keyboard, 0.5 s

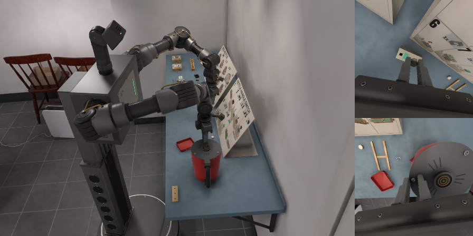R 65 1024 1158, 0 100 -1, 22 0 -98, 19. L 137 1096 1586, 0 100 0, 41 0 -91, 16. Base. Camera 1219, -5 61 79, 100 7 0

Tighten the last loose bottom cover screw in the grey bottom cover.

R> f1 q56 L> x7
